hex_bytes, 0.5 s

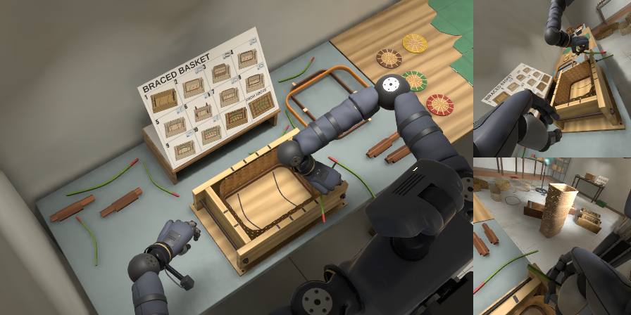R 267 1456 801, 13 94 30, 87 3 -48, 0, tips 18 37 106, 19 52 108, 6 44 63, -10 42 56, -21 38 54. L -124 1386 575, 15 95 27, -47 31 -83, 14, tips 15 -32 125, 24 -61 125, 6 -61 125, -10 -40 66, -22 -39 60. Base. Camera 2410, 0 86 52, 100 0 0

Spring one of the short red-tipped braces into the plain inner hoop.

5FF7F575FA367ED1FBFF9800800800800800800800800800800800800800800800800800800800800800D98800800800800800800800800800800800800800800800800800800
